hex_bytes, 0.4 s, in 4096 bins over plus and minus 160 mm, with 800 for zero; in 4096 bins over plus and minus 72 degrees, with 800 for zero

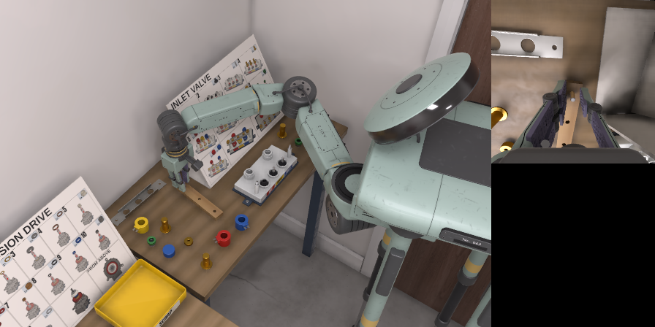R -166 1378 1153, 4 100 6, 58 -7 81, 22. Base. Camera 2178, 1 75 66, 100 -2 0

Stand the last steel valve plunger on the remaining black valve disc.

8047FE81A80880C801FFF800800800
